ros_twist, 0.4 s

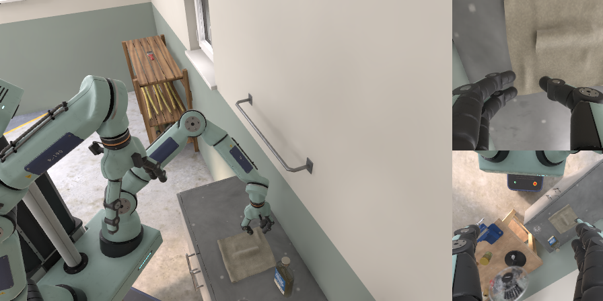R 366 46 1456, 0 0 -100, 0 100 0, 152, tips 0 -92 177, 15 90 178, -15 90 178. L 521 495 851, 0 0 -100, -76 -65 0, 37, tips 0 31 177, 15 -29 178, -15 -29 178. Camera 818 -329 2023, -36 69 -63, 91 42 -6

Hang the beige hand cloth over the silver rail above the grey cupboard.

right_twist: {linear: {x: 0.000, y: 0.000, z: 0.000}, angular: {x: 0.00, y: 0.00, z: 0.00}}
right_gripper: {position: 0.152}
right_thumb: {thumb_x: 0.000, thumb_y: 0.000, thumb_z: 0.000}
right_index: {index_x: 0.000, index_y: 0.000, index_z: 0.000}
right_middle: {middle_x: 0.000, middle_y: 0.000, middle_z: 0.000}
left_twist: {linear: {x: 0.003, y: 0.006, z: -0.042}, angular: {x: -0.01, y: 0.01, z: 0.00}}
left_gripper: {position: 0.037}
left_thumb: {thumb_x: 0.000, thumb_y: 0.000, thumb_z: 0.000}
left_index: {index_x: 0.000, index_y: 0.000, index_z: 0.000}
left_middle: {middle_x: 0.000, middle_y: 0.000, middle_z: 0.000}
